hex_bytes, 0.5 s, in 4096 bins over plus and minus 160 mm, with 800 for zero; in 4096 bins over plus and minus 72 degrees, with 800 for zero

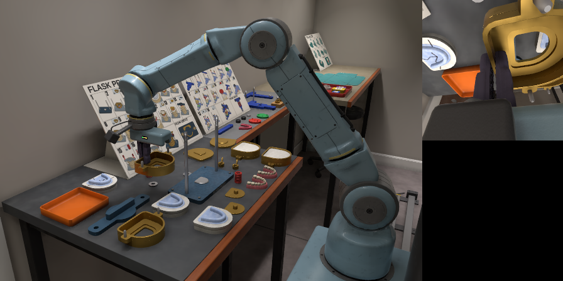R -176 379 873, -1 100 0, 87 1 -49, 4. Camera 483, 0 35 94, 100 0 0

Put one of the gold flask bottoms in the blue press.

CD8A0C9967F97F9814FFF
